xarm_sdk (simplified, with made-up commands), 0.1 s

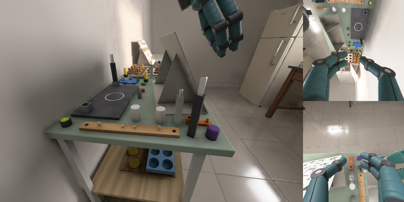R 403 -256 233, -23 -47 -85, -91 42 1, 32, tips 0 -25 146, 12 24 147, -12 24 147. L 576 -2 532, 38 -18 -91, 42 91 0, 28, tips 0 23 145, 12 -22 147, -12 -22 147. Base. Head -18 28. Camera 192 -28 239, 84 -27 -47, -31 -95 0
right.set_servo_cartesian([402.6, -256.4, 232.8, 179.4, -31.2, -114.6])
right.set_gripper_position(214)
right.move_thumb(0.0, -25.1, 145.7)
right.move_index(11.5, 23.8, 146.7)
right.move_middle(-11.5, 23.8, 146.7)
left.set_servo_cartesian([576.0, -2.4, 531.6, -179.9, 25.0, 155.1])
left.set_gripper_position(190)
left.move_thumb(0.0, 23.1, 145.4)
left.move_index(11.5, -22.2, 146.7)
left.move_middle(-11.5, -22.2, 146.7)
base.move(0.0, 0.0, 0.0)
head.move(-18.0, 28.0)

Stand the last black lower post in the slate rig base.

right.set_servo_cartesian([401.4, -254.2, 234.5, 179.5, -32.2, -112.2])
right.move_thumb(0.0, -24.8, 145.8)
right.move_index(11.5, 23.9, 147.0)
right.move_middle(-11.5, 23.9, 147.0)
left.set_servo_cartesian([575.9, -2.4, 532.0, -179.9, 25.0, 155.1])
left.set_gripper_position(188)
left.move_thumb(0.0, 22.7, 145.4)
left.move_index(11.5, -22.3, 146.6)
left.move_middle(-11.5, -22.1, 146.6)
